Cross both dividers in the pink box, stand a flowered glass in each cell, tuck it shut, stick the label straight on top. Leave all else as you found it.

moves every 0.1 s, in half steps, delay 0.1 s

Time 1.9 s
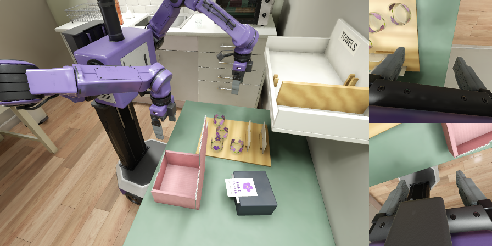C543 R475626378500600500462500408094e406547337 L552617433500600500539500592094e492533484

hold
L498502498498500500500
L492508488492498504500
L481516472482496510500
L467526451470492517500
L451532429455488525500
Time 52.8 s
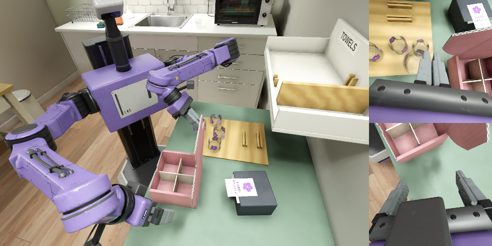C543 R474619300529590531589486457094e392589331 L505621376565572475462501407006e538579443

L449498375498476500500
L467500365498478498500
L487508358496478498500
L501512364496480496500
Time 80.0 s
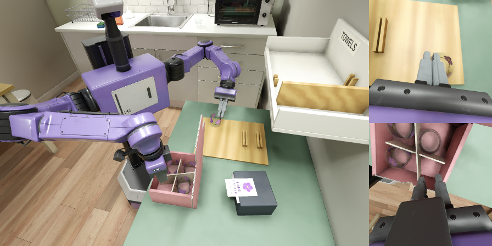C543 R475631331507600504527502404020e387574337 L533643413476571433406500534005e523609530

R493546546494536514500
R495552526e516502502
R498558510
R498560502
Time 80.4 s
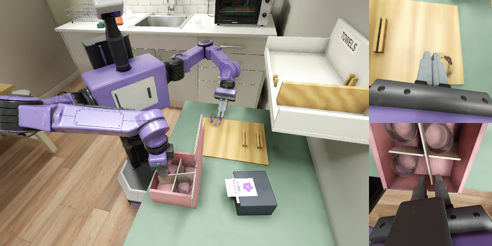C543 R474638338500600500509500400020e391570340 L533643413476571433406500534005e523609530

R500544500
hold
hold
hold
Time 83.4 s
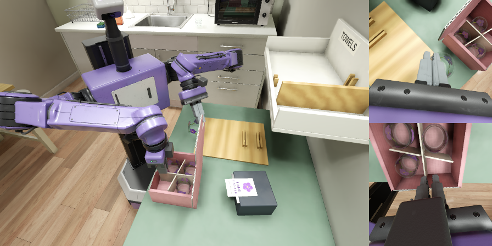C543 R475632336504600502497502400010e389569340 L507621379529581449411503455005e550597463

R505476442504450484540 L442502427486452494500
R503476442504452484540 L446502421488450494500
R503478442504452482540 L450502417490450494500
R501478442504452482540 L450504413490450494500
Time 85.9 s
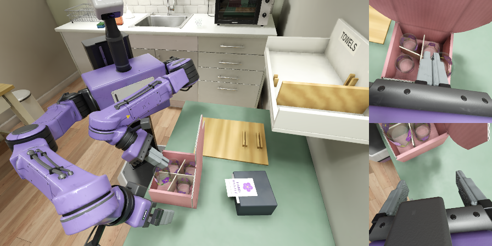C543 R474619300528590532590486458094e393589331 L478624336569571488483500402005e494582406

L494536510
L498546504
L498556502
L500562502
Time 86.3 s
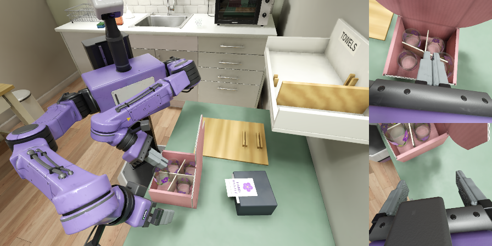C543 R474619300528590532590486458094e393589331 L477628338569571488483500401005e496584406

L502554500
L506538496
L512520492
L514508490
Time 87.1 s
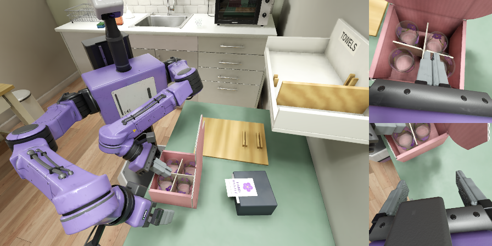C543 R474619300528590532590486458094e393589331 L479638336569571488483500401005e498590404

hold
hold
hold
L496502498506500498500
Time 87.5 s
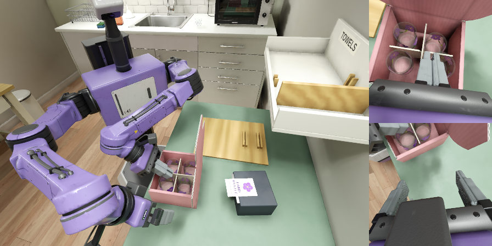C543 R474619300528590532590486458094e393589331 L480639335569571488483500402005e498591404

L492508498512500498500
L490518498512500498500
R500500500 L492528498508500498500
L496532500
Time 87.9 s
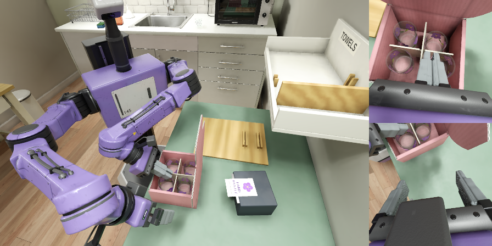C543 R474619300528590532590486458094e393589331 L479640335570571491483505402005e496591403

L500528500
L500520500
hold
L500504500
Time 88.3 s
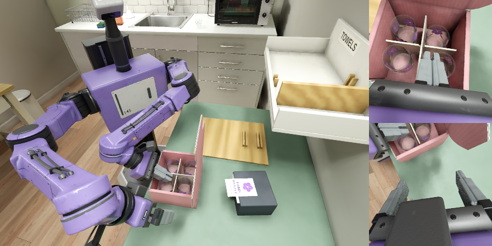C543 R474619300528590532590486458094e393589331 L479644335570571492483506402005e495594402

L500504500500500500510
L500504500502500500505
hold
L500500502500500500500
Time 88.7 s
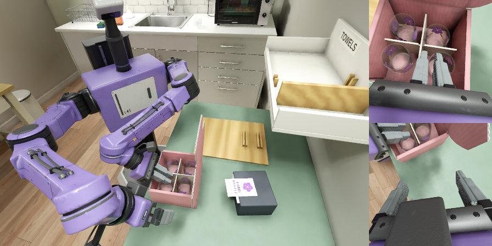C543 R474619300528590532590486458094e393589331 L479645335571570492483506402011e495594402

hold
hold
hold
hold
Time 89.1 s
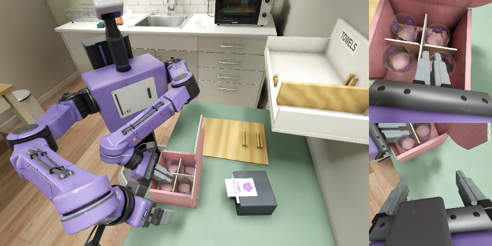C543 R474619300528590532590486458094e393589331 L479645335571570492483506402009e495594402

hold
R516488500500490488460 L500474500
R530478499502478476460 L500448500
R542468501501470466460 L500422500
R546464503499466462470 L502412502500502502500
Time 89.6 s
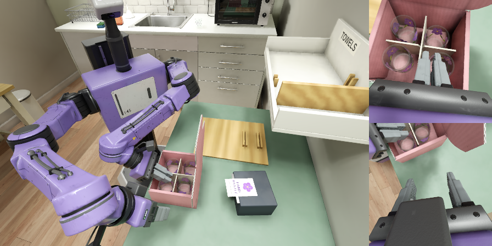C543 R476618299531589533591483462054e394589331 L479642335571570492483506402009e495593403

R546464503499464460500 L512418516504516504500
R546468503499466462500 L523428530506530506500
R534476503499474472500 L531440543508544506500
L535446549508550508500e609474554
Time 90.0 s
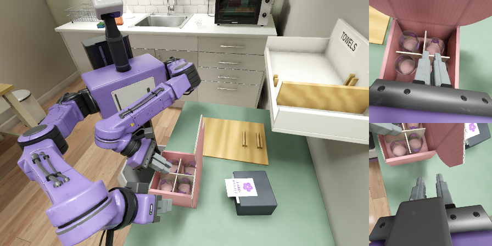C543 R482613300541582540591464479024e400591332 L480630337569572489477507403009e498585406

R510494502 L535448553508552508500
L535448555508552508515
L535450559508552508500
L537450561508552508500
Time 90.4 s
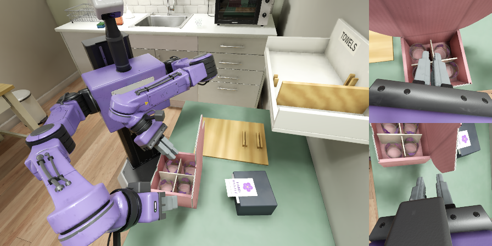C543 R485611300544579543589458485024e403591333 L485622344561575474452509413011e514581415

L537452563508552510500
L537452563508552508500
L535454565506552508500
L535454565506552508500
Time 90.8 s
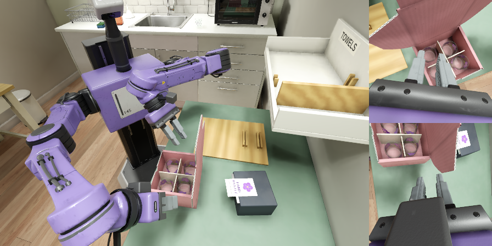C543 R485611300544579543589458485024e404591333 L491614354548579462429510430024e529581427

L537456567506552508500
L539458567506552508500
L539462565506552508500
L541468563506552508500
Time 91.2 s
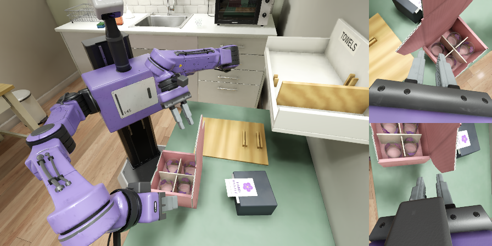C543 R485611300544579543589458485024e404591333 L496607364533582453412508453024e540585441

L543476557506552506500
L545488551506554506500
L547502539506554508500
L549516527506554508500
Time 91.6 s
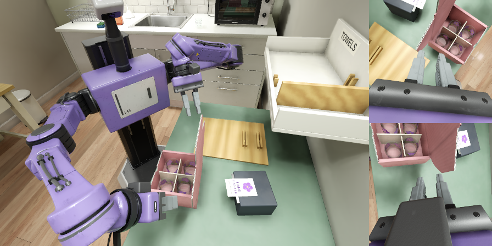C543 R485611300544579543589458485024e403591333 L503603373516584449402506479024e548591456

L544532511506552508500
L538540497504550508500
L526534493504536506500
L514522494502522504500
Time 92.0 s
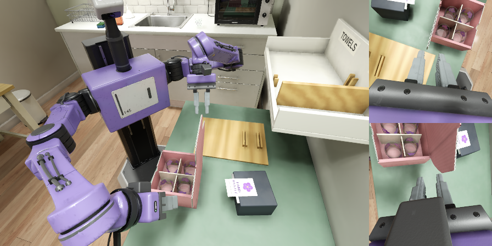C543 R485611300544579543589458485024e403591333 L509606376498586450400502508024e551598466

hold
hold
L500500500
hold
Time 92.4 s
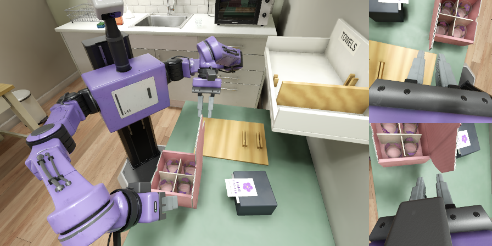C543 R485611300544579543589458485024e403591333 L511609375491587451402500517024e551601468

L500504498
L496524482e502518486
L493544468
L493546466
L495534474
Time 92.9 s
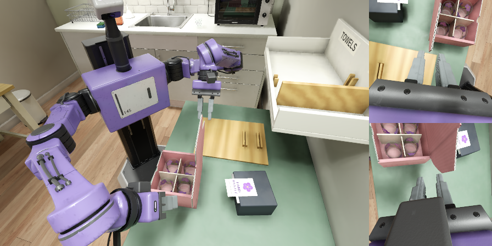C543 R485611300544579543589458485024e404591333 L511612374491587451401500517024e551602466

hold
hold
hold
L500500500500500500476
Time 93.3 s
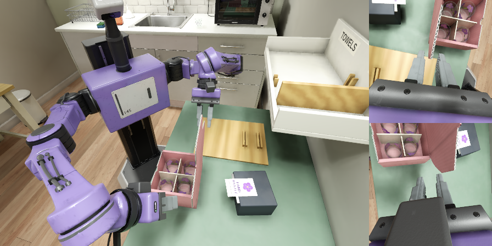C543 R485611300544579543589458485024e404591333 L510616370491587451401500517024e551604464

hold
hold
hold
L498500502500500498500
L488500502496500484500
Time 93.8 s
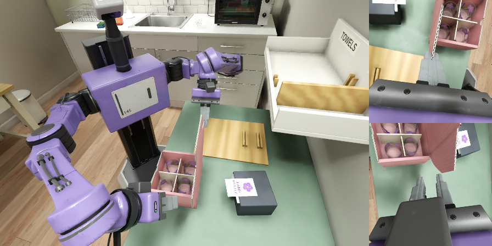C543 R485611300544579543589458485024e404591333 L510616370491587451401500517002e551604464

L474502505493500468500
L464504507491500456500
L460506509491502450500
L460510509491502448500
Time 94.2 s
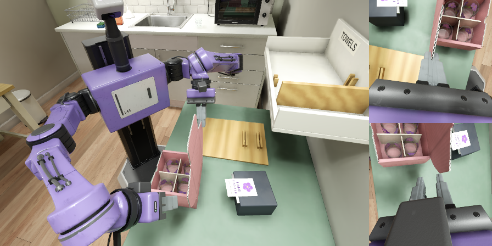C543 R485611300544579543589458485024e404591333 L508616371503586449402513516002e551601462

L462512507491502450500
L472510505493500462500
L482506502
hold
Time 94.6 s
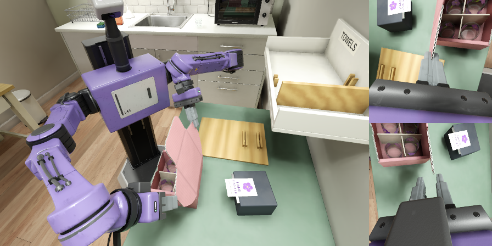C543 R485611300544579543589458485024e404591333 L502618372525580445409539515002e549594457

hold
hold
hold
R514522516
R527540531e482524486
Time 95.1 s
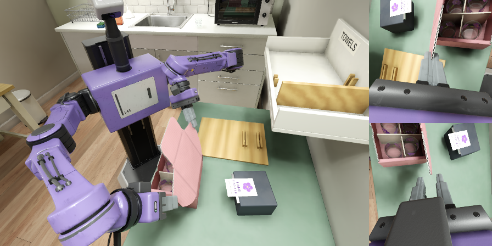C543 R485611300544579543589458485024e404591333 L501618372527579445410542515002e548593456

R529544533
R518530524
hold
hold
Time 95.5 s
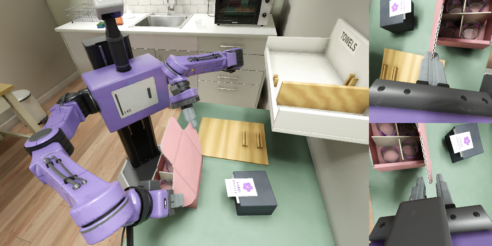C543 R489617304544579543590458485024e401594332 L501618372527579445410542515002e548593456

R500502502
R500500500502500500476
hold
R500500500
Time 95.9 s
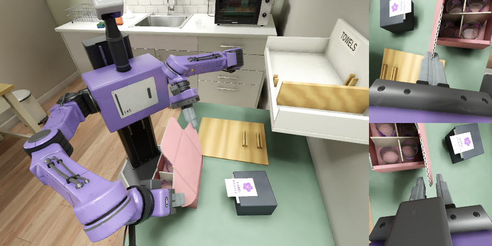C543 R489617305544579543589458485022e401595331 L501618372527579445410542515002e548593455

hold
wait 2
R496502502506512502500 L494502500494488504500
R490504504512526504500 L490504500490474508500
R486506506518538506500 L484506500486462512500
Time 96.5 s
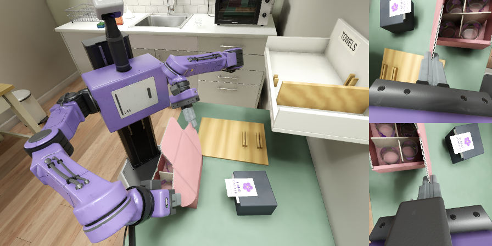C543 R489617305544579543589459483002e401595331 L501618372527579445410541514002e548593455

R484506508520542510500 L482506498484458514500
R486504508520544512500 L482504496484456518500
R488502510520544514500 L484502494486456518500
R492500512518544516500 L486500492488454520500
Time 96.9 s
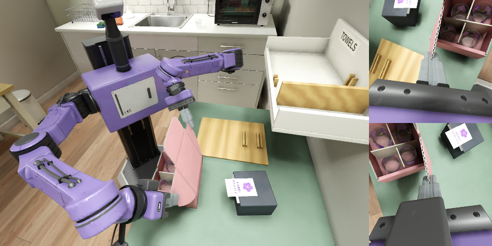C543 R487618306550576541585464461002e392595329 L499619372534576445407536493002e547592451

R494498512518544518500 L488498490488454522500
R494496514516546518500 L488498488490454522500
R496496516514546518500e472484501 L490496486492454522500
R496496516514546518500 L490496486492454520500
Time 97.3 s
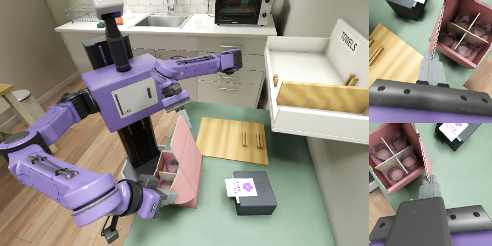C543 R486618307553577536576476439002e386593329 L496619371538577449408524468002e544590445

R496496518512546516500 L488496484492452518500
R494496520510546512500 L486496482492452514500
R492498522510546508500 L484498482492452510500
R490500524508548504500 L482500480492452508500
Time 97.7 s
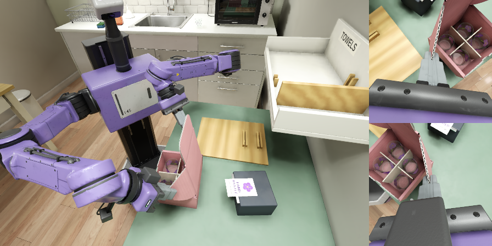C543 R485617310555579528559487421002e381590329 L495618369542579455417513446002e541588439

R489500526508548502500 L482500478492450506500
R491500528508550502500 L482500476494448504500
R491500528508550502500 L482500476494448504500
R495500528508550500500e464480513 L482500476494448504500
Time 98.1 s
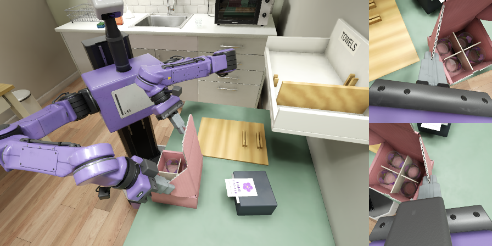C543 R484617313559579516536492407002e373587331 L492618366550579464434508425002e534584432

R495500530508548500500e468480513 L484500476494450502500
R497500528508546500500e476478512 L485500474494450502500e443468465
R499500528506546498500e480474514 L487500474494452502500e443466469
R497504528506544494500 L487504474492454496500e437462471
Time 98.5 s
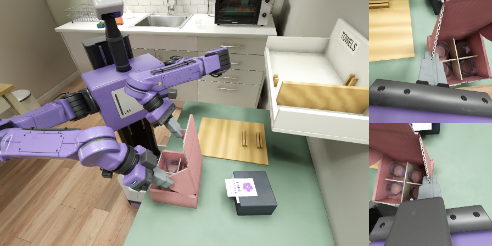C543 R483617317561579503510496401002e368583333 L490619362557579476457504410002e526580425

R493508526506542486500 L484510478490458490500e429464469
R486516522504534476500 L480518482490466478500
R478524518501526468500 L476524488487474468500
R474530515497516460500 L474530495489484462500e413474470
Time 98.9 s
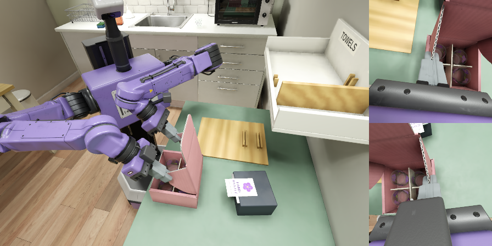C543 R482619321565575490487499401002e363581335 L487620358564575487479501402002e516574420

R472534511495508456500 L474536499489492456500e411478472
R472540509493504454500 L474540503491496452500
R474542509493500454500 L476542504491498452500
R480532508495500466500 L484532504493498462500
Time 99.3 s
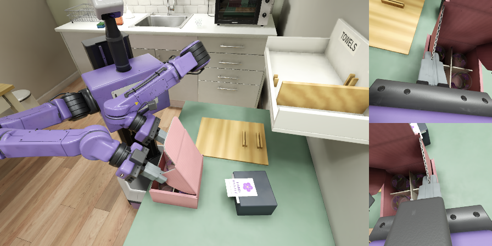C543 R478623323580558484480501402002e351589336 L484625357580559487486499401002e503571415

R488520506 L490520502
L498508502
hold
hold
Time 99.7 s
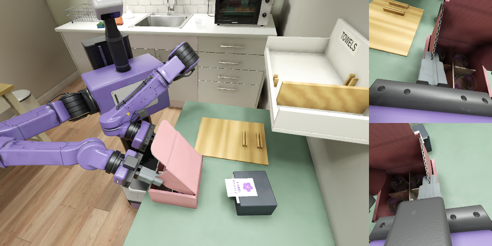C543 R476627323588544483480502402002e344596338 L481629358588546487486498401002e494571412

hold
R500502502
R500502502500498502511
hold
hold
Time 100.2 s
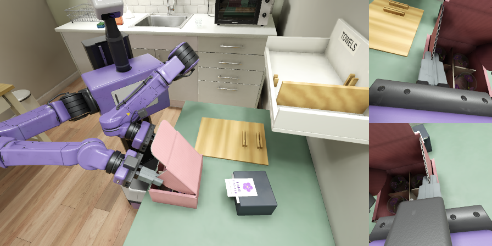C543 R476627323588543483480502402012e344596338 L481629358588545486486498401002e494571412

R500500502500500502500
R500500502500500504500
R490494502502502516500
R478488504507500532500
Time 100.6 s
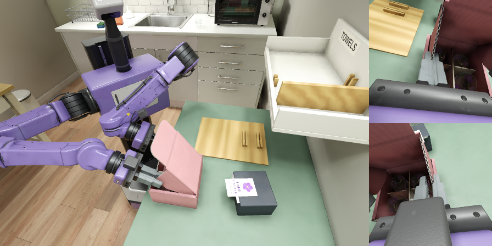C543 R476628323588544483480502402013e344596338 L481629358588545486486498401002e494571412

R468482507509500544500
R464476509507496548500
R468468503499486540500
R478460492491472532500
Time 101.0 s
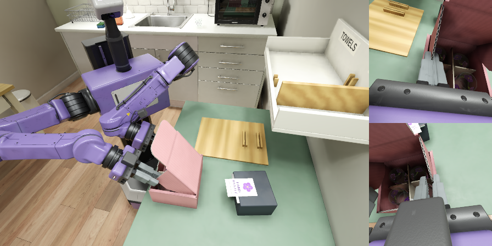C543 R472626324578560484480501402013e345591338 L481629358588545486486498401002e494571412

R488450486484462522500
R496440484482456518540
R502432486480454514540
R504426488480452514540
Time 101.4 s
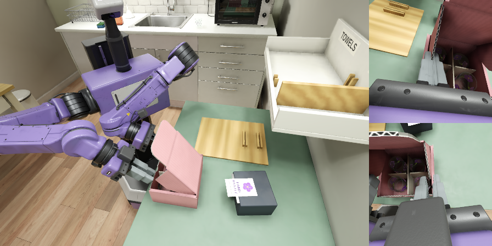C543 R469619322570571492496493400024e348587338 L481629358588545487486498401002e494571412

R504424490480452514537e540480489
R504422494480452514500
R504420498480454514500
R504418502480454514500
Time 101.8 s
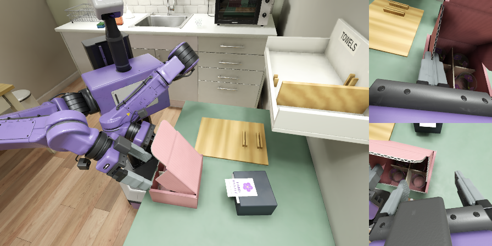C543 R469607320565576502522483404090e353583337 L481629358588545487486498401002e494571412

R508416508480454514500
R514416512478454516500
R528420515478454516500
R542426519476456516500
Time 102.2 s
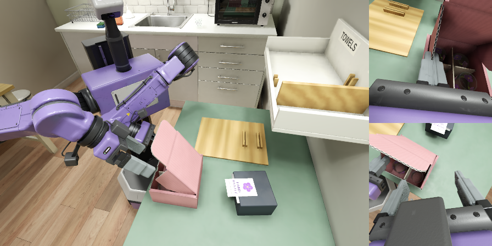C543 R470595321558581509546476415090e362577337 L481629358588545487486498401002e494571412

R560438523476456516500
R575454524476458516500
R583484524476458518500
R582512522478460518500e618488518
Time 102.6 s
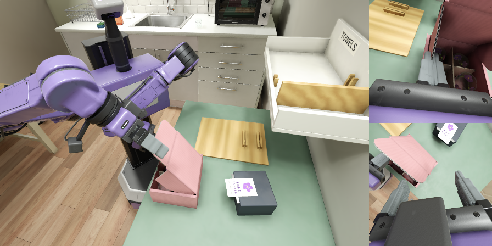C543 R478585324548587511567472431090e377569339 L481629358588545487486498401002e494571412

R562522517484470514500e588500510
hold
hold
hold
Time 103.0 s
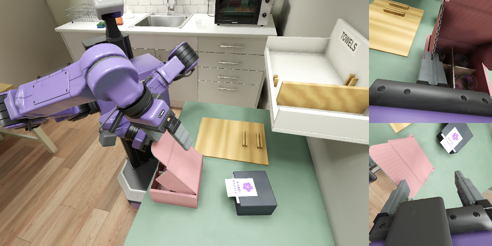C543 R489586327538592510580472447090e392568342 L481629358588545487486498401002e494571412

hold
hold
R504518518498490510500
R505536536498478520500
